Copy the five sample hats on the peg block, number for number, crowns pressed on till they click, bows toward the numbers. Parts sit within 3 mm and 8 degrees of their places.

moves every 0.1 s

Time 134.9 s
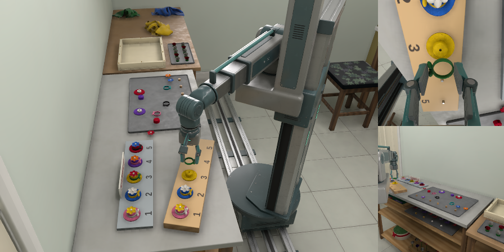C536 R503706485500600501402500518041e518647504

hold
hold
R500500500
hold
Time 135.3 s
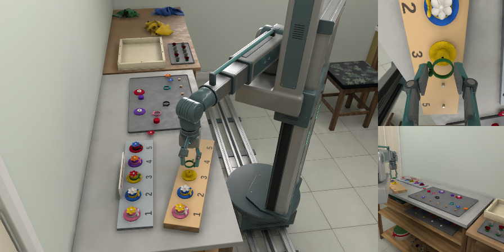C536 R503706482500600500401500517041e518647502

R500502500
R500510500
R500519501
R500523501
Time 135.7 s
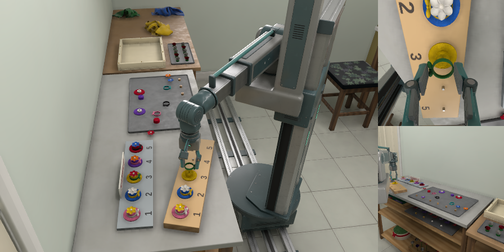C536 R503710483500600500401500517041e518650502

R500521501
R500516500
R500512500
R500511500
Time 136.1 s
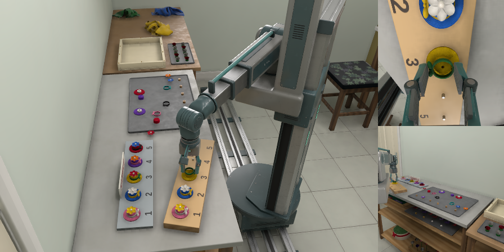C536 R503715483500600500401500517041e518655502

R500511500
R500511500
R499509500
R500505500
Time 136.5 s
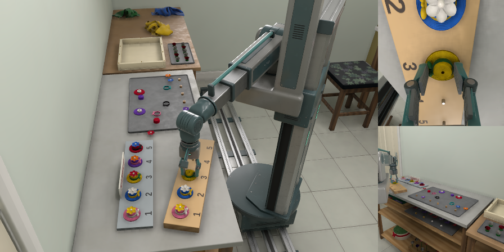C536 R503719483500600500401500517041e518658502

R500502500
hold
hold
R500501500500500500510
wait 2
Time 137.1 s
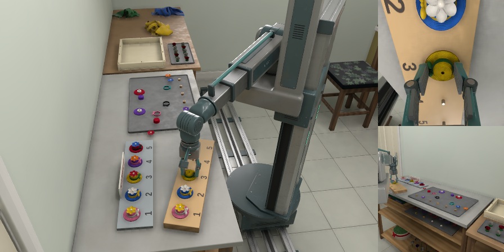C536 R503719483500600500401500517043e518659502

hold
hold
hold
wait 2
R500489500
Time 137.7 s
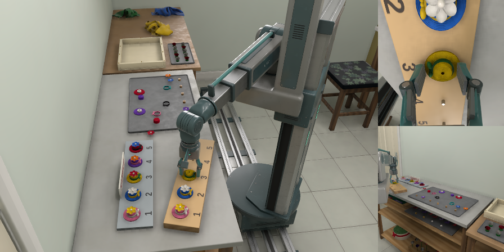C536 R503719483500600500401500517051e518659502

R499479502
R493472511500499500500
R486474524500498500495
R477480537500497500500
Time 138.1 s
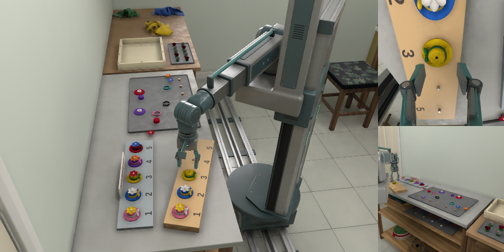C536 R500710487500600500401500516049e517652505

R472486547500496500500
R468492551500495500500
R467496552500494500500
R467499552501494500500
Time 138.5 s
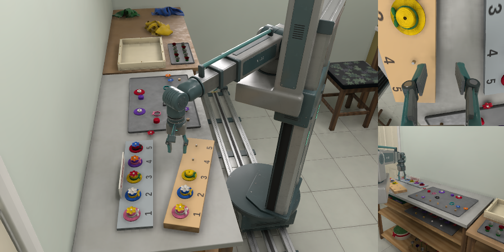C536 R489708505500600499400500510046e509649520

R468500553501494500500
R468501553501495500500
R468503553500495500500
R467507552500495501500
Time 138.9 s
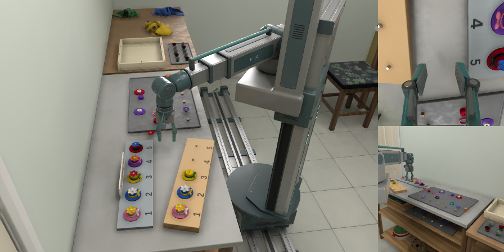C536 R478708524501600499400501503046e500649536

R468511552501494501500
R468514552501494501500
R469515551501494500500
R470514549500495500500
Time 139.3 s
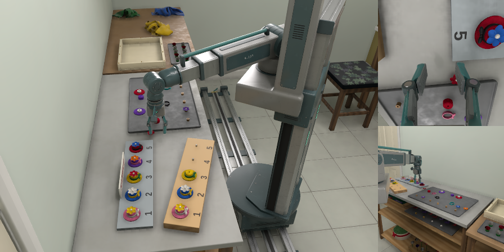C536 R467713542501600500400501496046e491653551

R472511545500496500500
R476507538
R482504529501498501500
R489502517
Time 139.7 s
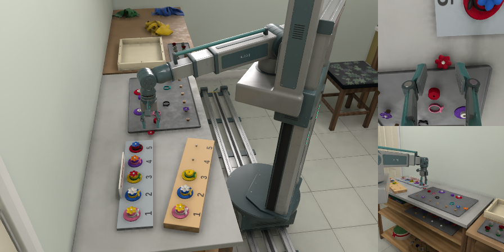C536 R460715554500600500400500492046e483655562

hold
hold
hold
R500510500
R500520501
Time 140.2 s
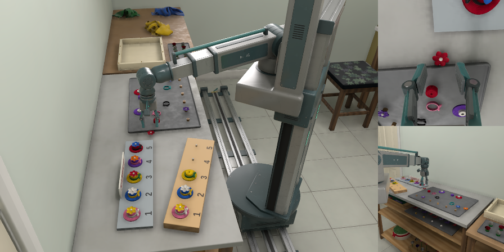C536 R459716555500600500400500492046e482656563

R500526501
R500524501
R500517500
R500510500
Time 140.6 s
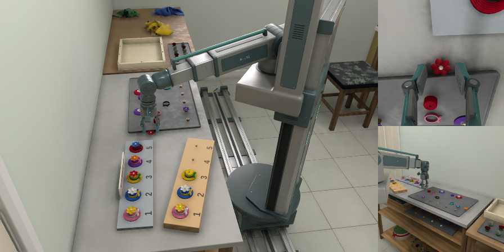C536 R459724556500600500400500492046e482663564

hold
R500502500
hold
R500501500500500500460
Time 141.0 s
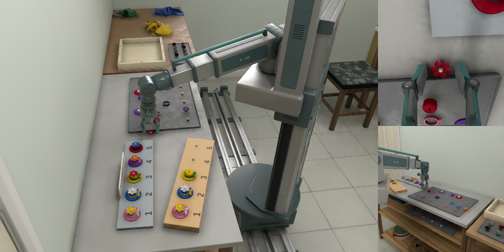C536 R459725556500600500400500492046e482664564

R500500500500500500460
R500500500500500500460
hold
R500500500500500500461
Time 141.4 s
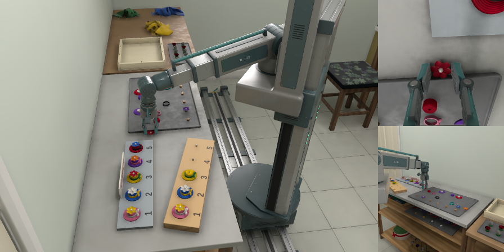C536 R459726556500600500400500492032e482664564

hold
hold
hold
R500489500
R501478499500501500500
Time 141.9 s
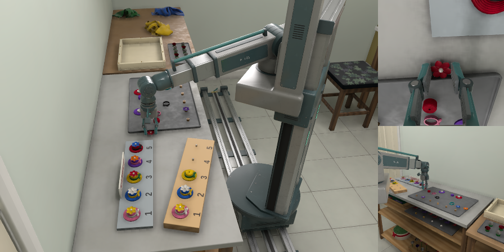C536 R459725556500600500400500492032e482663564

R504465494500506500500
R508459486500513500500
R516459474500522500500
R523464462500529500500
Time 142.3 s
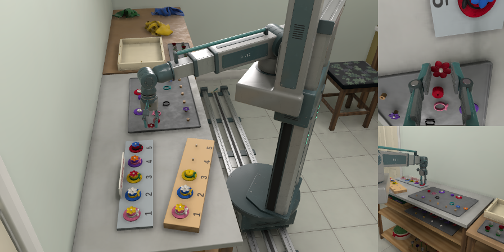C536 R461712552500600500400500505032e485652560

R529474452500533500500
R532483447500535499500
R534492445499535499500
R534497445499535500500
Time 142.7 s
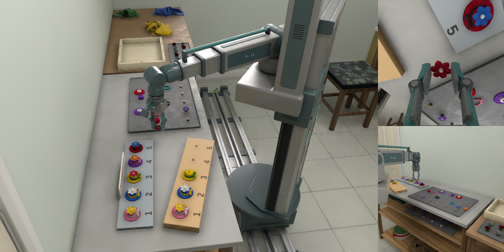C536 R471704534500600501410500544032e493646546

R534499444499535500500
R534500444499536500500
R534500444499536499500
R534500444499536499500
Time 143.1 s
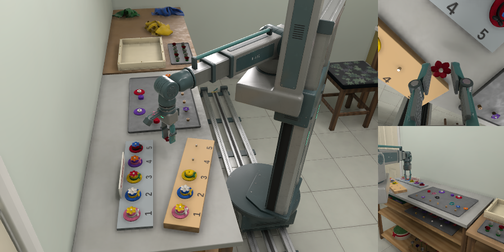C536 R483704515500600500437499577032e503646530

R534500444499535500500
R534500444500535500500
R532500447500532500500
R530500451499528499500
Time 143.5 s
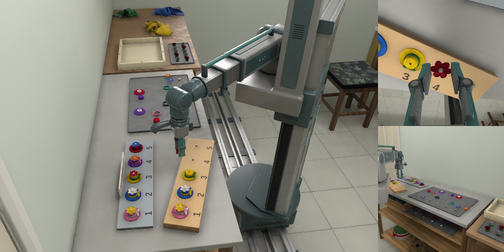C536 R495704495500600501473499596032e512646513

R524500460499521499500
R519500469499515500500
R511500481500509500500
hold
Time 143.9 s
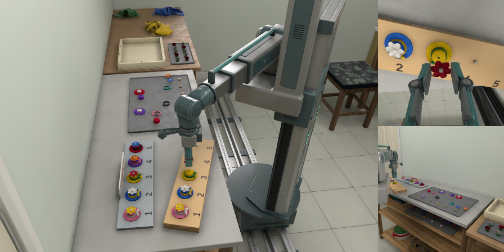C536 R502704483500600500494500600032e518646502

hold
hold
R500510500
R500520500
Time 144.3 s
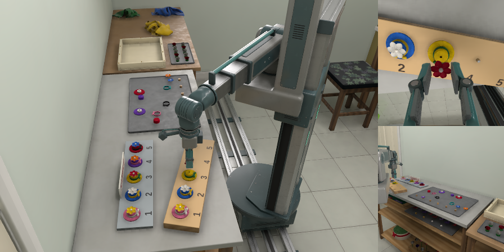C536 R502706483500600500496500600032e518647502

R500525500
R500522500
R500516500
R500512500
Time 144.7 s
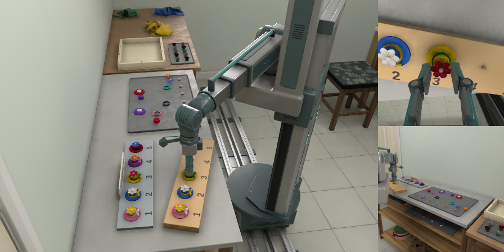C536 R502713482500600500495500600032e518653502

R500509500
R500507500
R500505500
R500504500
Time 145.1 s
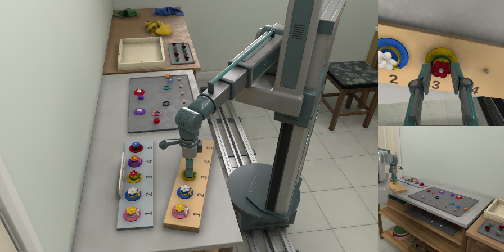C536 R502716483500600500495500600032e518656502

hold
hold
R500502500500500500511
hold
hold
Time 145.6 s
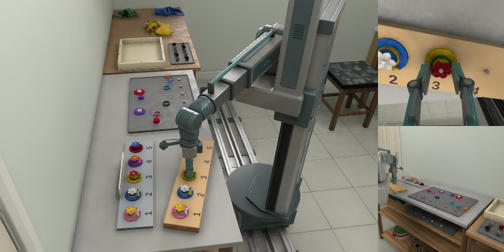C536 R502716483500600500495500600039e518656502

hold
hold
hold
R500489500
R499479503
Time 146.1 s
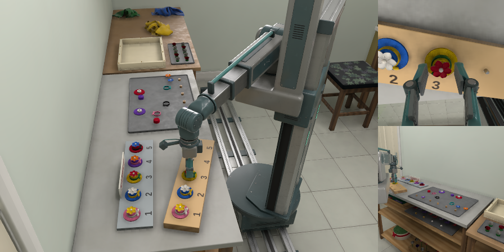C536 R502715482500600500495500600043e518656502

R492475516
R484480532500501500492
R475489547
R470493555500502500500
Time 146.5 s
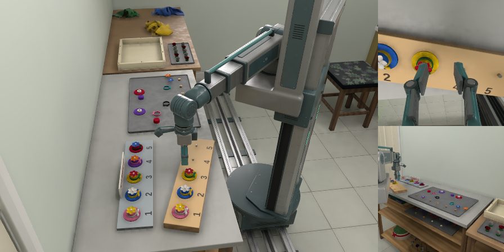C536 R496708494500600500496500600038e514649510

R468497560500502500500
R467498561500502500500
R467500561500502500500
R467500560501502500500
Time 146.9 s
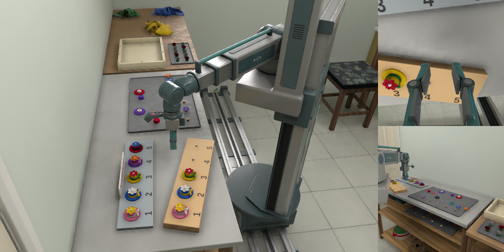C536 R485707515500600499499501600035e506649528

R468500561501503500500
R468500561
R468500561500502501500
R467500561500502501500
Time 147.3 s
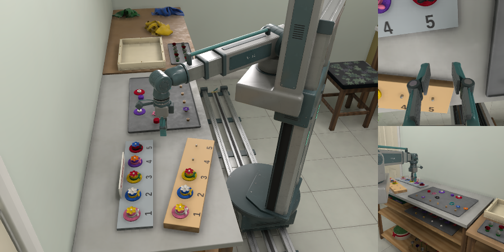C536 R474707536500600499502501600035e497649546

R467500561501503501500
R467500561
R467501560501502500500
R468501560501502500500
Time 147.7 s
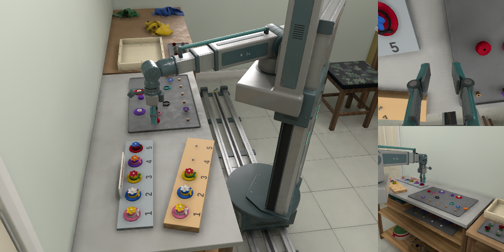C536 R463708558500600499504501600035e488649564

R468504560501503500500
R468508560
R468512560500502500500
R468514559500502501500
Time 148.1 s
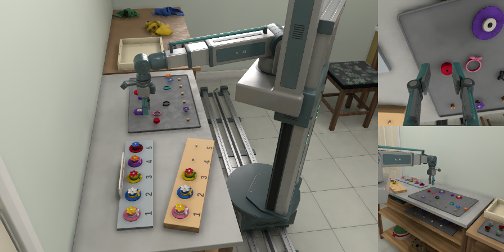C536 R452710579501600499507501600035e478651581

R469514556500502501500
R472512552501502501500
R477508543
R482504534501501500500
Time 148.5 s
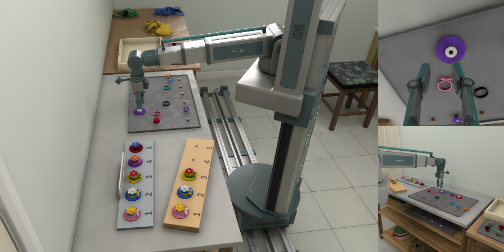C536 R443714596500600499509501600035e469654596

R489502520
hold
hold
hold
R500510500
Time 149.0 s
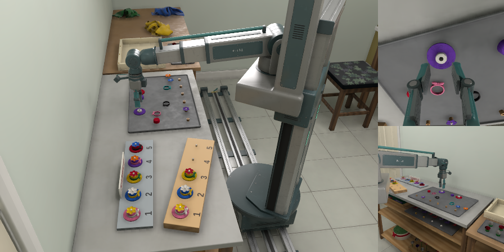C536 R441715600500600500509500600035e466655601

R500519501
R500525501
R500523500
R500517500
